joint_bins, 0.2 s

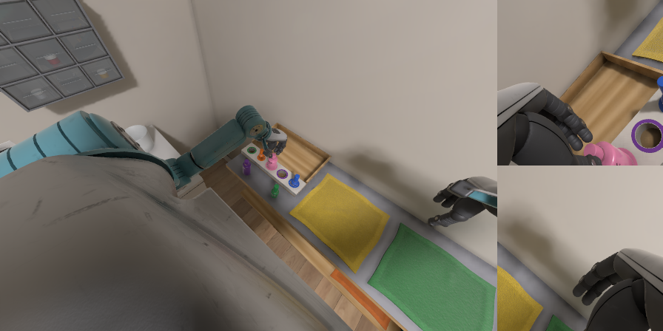R joints 109 42 -108 121 -123 73 -92, 482 -149 237, 0 0 -100, 100 -2 0, 50, tips 15 14 124, 21 79 125, 4 79 125. L joints 12 29 -7 116 27 -80 10, 464 273 83, 0 0 -100, -99 17 0, 18, tips 15 -30 125, 21 -62 125, 4 -63 126. Torso joints 363. Base. Camera 101 51 583, 41 41 -82, 71 -71 0

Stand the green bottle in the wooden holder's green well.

128 128 128 128 128 128 128 132 128 128 128 128 128 128 128 128 128 121 124 123 149 118 116 139 84 128 131 128 129 125 128 128 126 128 128 128 128 128
